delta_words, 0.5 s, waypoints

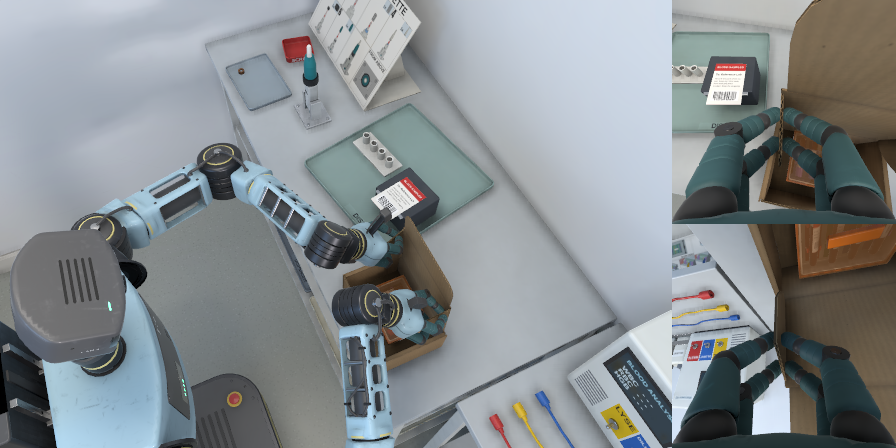R 188 987 375, 69 70 17, -22 -2 97, 0, tips 19 -11 130, 19 4 129, -19 7 131, -19 -7 131. L 114 986 540, 59 71 39, 57 -1 -82, 0, tips 18 5 130, 19 -9 131, -19 -10 131, -19 4 129. Base. Camera 1174, 0 86 51, 100 0 0

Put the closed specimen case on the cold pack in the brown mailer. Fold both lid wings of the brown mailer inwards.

R left 35 down 25 near 13 tipaway 7 tipright 16t500505498i500493496m500490495r500516492 L left 36 down 25 near 14 tipaway 7 cw 2 tipright 16t500495498i500515493m500512495r500489495 B500500500
